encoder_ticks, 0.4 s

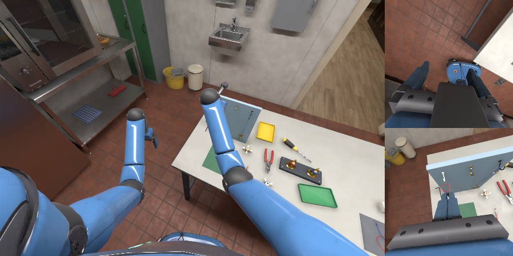R joints -25 40 78 -27 -87 -142, 722 -32 323, 60 -22 -77, -34 -94 1, 5. L joints 14 21 88 0 -109 -14, 545 330 162, 0 0 -100, 0 -100 0, 94. Torso joints 795. Base. Camera 106 12 895, 62 10 -78, 15 -99 0
1767,2498,2931,1742,1058,437,5,2205,2291,3049,2048,803,1891,94,795,0,0,2048

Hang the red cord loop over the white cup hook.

1765,2506,2914,1747,1072,432,6,2205,2291,3049,2048,803,1891,94,795,0,0,2048
